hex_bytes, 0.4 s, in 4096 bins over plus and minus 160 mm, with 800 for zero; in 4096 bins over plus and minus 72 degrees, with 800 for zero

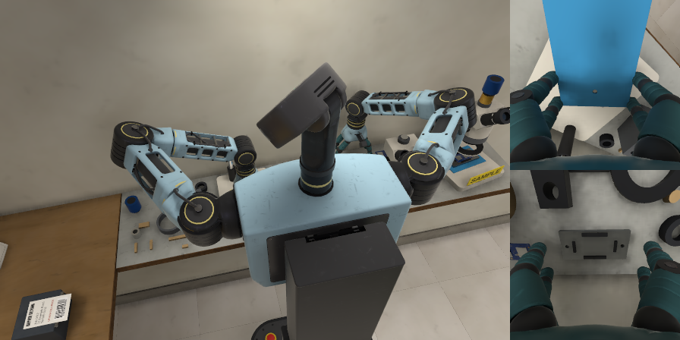R 278 968 963, 0 100 1, -98 0 -18, 112, tips 18 -66 131, 19 66 131, -19 66 131, -19 -65 131. L -88 943 748, 0 100 0, -67 0 -74, 84, tips 19 50 131, 19 -50 132, -19 -50 132, -19 50 132. Base. Camera 1875, -6 73 68, 100 8 0

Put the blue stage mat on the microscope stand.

8008008008008008000008008008008008008008008008008008008005D381E8A67FB7F8456619800800800800800800800800800800800800800800800
